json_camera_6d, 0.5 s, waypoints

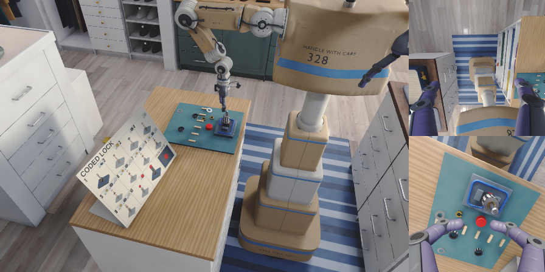R 89 -146 1459, 1 71 71, 8 71 -70, 40, tips 0 -29 130, 0 28 131. L 494 -130 760, 0 72 70, -98 -15 16, 126, tips 0 75 146, 0 -74 147. Base. Camera 1062, -1 -71 -70
{"right": {"position": [0.089, -0.146, 1.459], "rotation": [0.996, -0.067, 0.052, 0.085, 0.705, -0.704], "gripper": 0.040, "thumb": [0.000, -0.029, 0.130], "index": [0.000, 0.028, 0.131]}, "left": {"position": [0.494, -0.130, 0.760], "rotation": [-0.222, 0.679, -0.700, -0.975, -0.152, 0.162], "gripper": 0.126, "thumb": [0.000, 0.075, 0.146], "index": [0.000, -0.074, 0.147]}, "base": [0.000, 0.000, 0.000]}

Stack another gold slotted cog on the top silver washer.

{"right": {"position": [0.044, -0.128, 1.548], "rotation": [0.816, 0.401, -0.417, -0.578, 0.578, -0.575], "gripper": 0.040, "thumb": [0.000, -0.029, 0.130], "index": [0.000, 0.028, 0.131]}, "left": {"position": [0.493, -0.130, 0.759], "rotation": [-0.222, 0.690, -0.689, -0.975, -0.149, 0.164], "gripper": 0.126, "thumb": [0.000, 0.075, 0.146], "index": [0.000, -0.074, 0.147]}, "base": [0.000, 0.000, 0.000]}
